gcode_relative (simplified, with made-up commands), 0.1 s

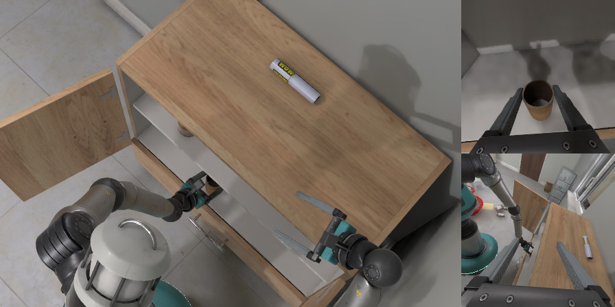R 418 -44 989, -17 82 -54, 90 36 26, 80. L 471 254 378, 83 13 -54, 16 -99 0, 61. Camera 86 -171 2166, 25 25 -94, 80 -59 6

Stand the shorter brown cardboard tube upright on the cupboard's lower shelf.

T2 G91 G1 X0.2 Y0.3 Z0.5 A0.1 B-0.2 C0.1 S80.0
